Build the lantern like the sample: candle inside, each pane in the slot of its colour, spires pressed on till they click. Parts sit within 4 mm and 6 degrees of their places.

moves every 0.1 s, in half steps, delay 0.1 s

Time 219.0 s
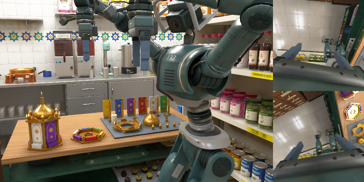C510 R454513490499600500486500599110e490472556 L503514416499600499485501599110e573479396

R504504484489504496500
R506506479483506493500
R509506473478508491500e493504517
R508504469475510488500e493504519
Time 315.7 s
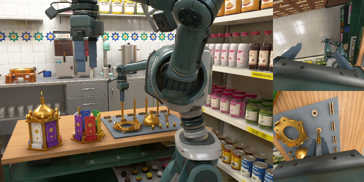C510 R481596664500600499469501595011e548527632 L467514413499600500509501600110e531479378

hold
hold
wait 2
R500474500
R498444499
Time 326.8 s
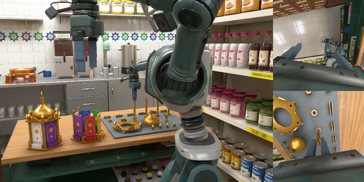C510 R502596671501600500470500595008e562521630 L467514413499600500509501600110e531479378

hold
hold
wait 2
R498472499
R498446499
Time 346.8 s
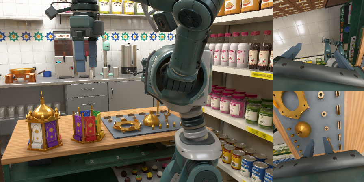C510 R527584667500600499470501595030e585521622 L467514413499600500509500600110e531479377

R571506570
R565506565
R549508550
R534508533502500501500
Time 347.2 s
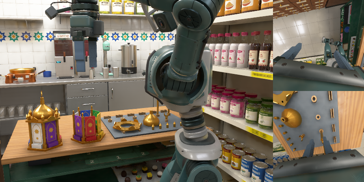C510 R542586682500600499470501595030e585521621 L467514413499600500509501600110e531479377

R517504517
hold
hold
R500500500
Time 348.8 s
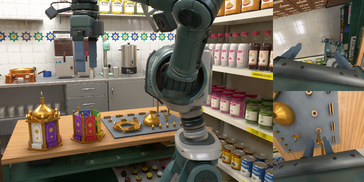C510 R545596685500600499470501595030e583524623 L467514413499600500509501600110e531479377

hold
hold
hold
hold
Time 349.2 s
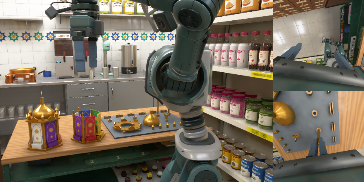C510 R545596685500600499469501595007e583524623 L467514413499600500509501600110e531479377

hold
hold
R500472500
R500444500
R496436494
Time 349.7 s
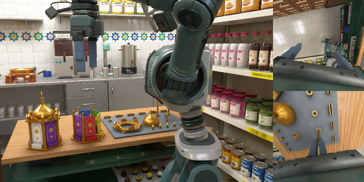C510 R545591686500600500469500595007e583523623 L467514414499600499509501600110e531479377

R486442486
R470460473e508500497
R454480458e509502495
R439490443
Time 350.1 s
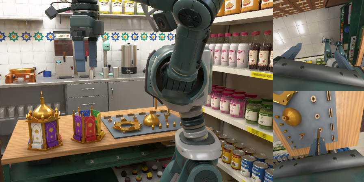C510 R538580679500600500469500595007e586521621 L467514413499600499509501600110e531479377

R427492434
R422496430
R421498427
R421500427
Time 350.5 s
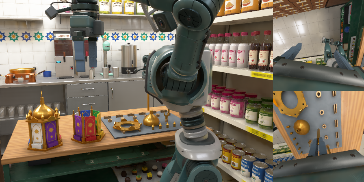C510 R522579664500600500469500595007e584520622 L467514413499600499509501600110e531479377

R423500428
R423502428e465510518
R423502428
R422504430
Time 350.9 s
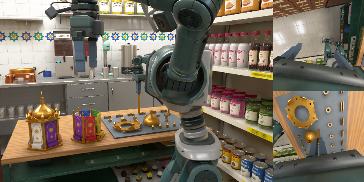C510 R505580648500600500469500595007e576521626 L467514413499600499509501600110e531479378

R423504428
R423504428500500500500
R425504429
R422504430
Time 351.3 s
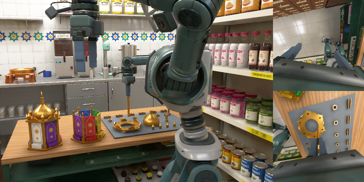C510 R490581634501600500469500595007e567522629 L467514413499600499509501600110e531479378

R422504430
R423506428
R423506428
R424506431
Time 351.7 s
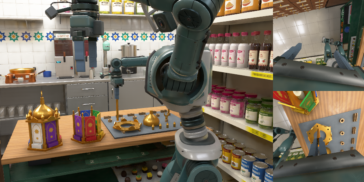C510 R472582618500600500469500595007e549525632 L467514413499600499509501600110e531479378

R426508432e412508493
R436508440
R448508451
R466514467
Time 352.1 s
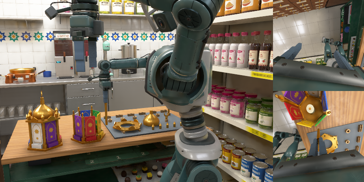C510 R456584603501600500469500595007e526528629 L467514413499600500509501600110e531479377

R481518484
R492512493
hold
hold
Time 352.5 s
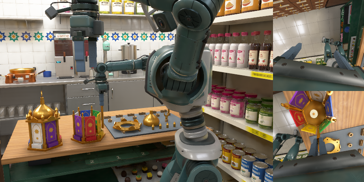C510 R453586600500600500469500595007e523529628 L467514413499600500509501600110e531479377

hold
R492506499
R486512497
R491514496
R497514497
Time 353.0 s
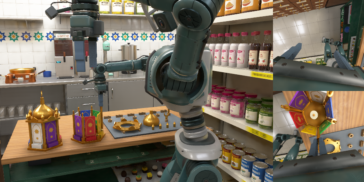C510 R452588600500600500469500595007e522529628 L467514413499600500509501600110e531479377

R500514500
R500516500
R500516500
R502516501
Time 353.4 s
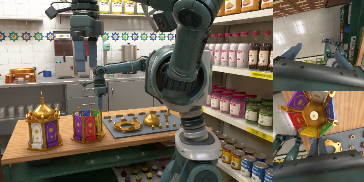C510 R451591599500600500469500595007e521530628 L467514413499600500509501600110e531479377

R502516501
R500514500
R500508500
hold
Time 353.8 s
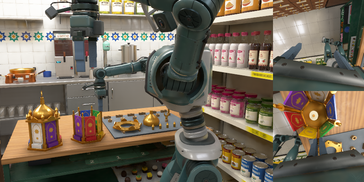C510 R451595600500600500469500595007e521531628 L467514413499600500509501600110e531479377

hold
R500502500500500500515
hold
hold
hold
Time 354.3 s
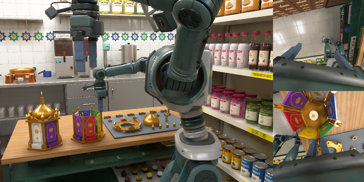C510 R451595600500600500469500595019e521531628 L467514413499600500509501600110e531479377

hold
hold
R500472500
R501444503
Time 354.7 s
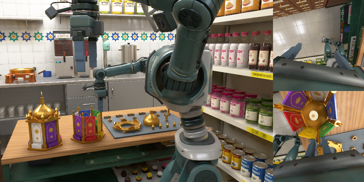C510 R451595600500600500469500595022e521532628 L467514413499600500509501600110e531479377

R512446509
R525460519500500500508
R542476534
R558486549
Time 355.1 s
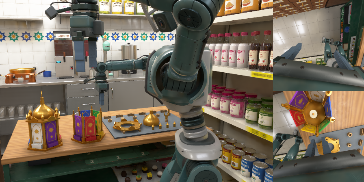C510 R454584602500600500469500595026e525529629 L467514413499600500509501600110e531479377

R573490560
R582492565
R583496566
R583498568
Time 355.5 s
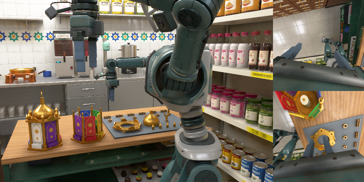C510 R470582614500600500469500595030e543526632 L467514413499600500509501600110e531479377

R585500568
R585500567e588488486
R583500568e581494481
R583500568
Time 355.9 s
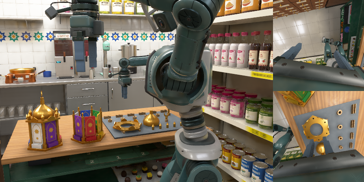C510 R491582631500600500469500595030e568522629 L467514413499600500509500600110e531479377

R585500568
R585502568
R583502568
R583502568e546500476
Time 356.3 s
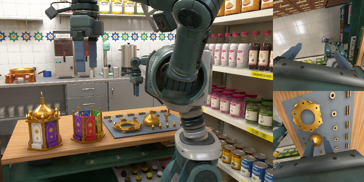C510 R509582647500600500469500595030e582519623 L467514413499600500509500600110e531479377

R585502568
R585502568
R585502568
R583502568
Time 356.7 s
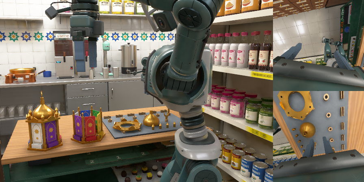C510 R528582662500600500469500595030e590519618 L467514413499600500509501600110e531479377

R583504568
R583506568
R583506568
R582506565
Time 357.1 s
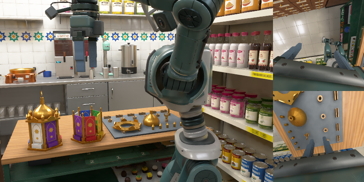C510 R545583675500600499469501595030e591519617 L467514413499600500509500600110e531479377

R577508561
R566510555
R550514542
R533514531
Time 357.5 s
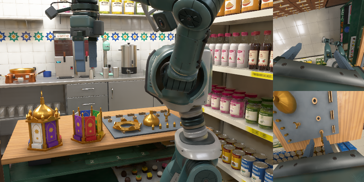C510 R562585689500600499469501595030e588521619 L467514413499600500509500600110e531479377

R517508516
hold
hold
hold
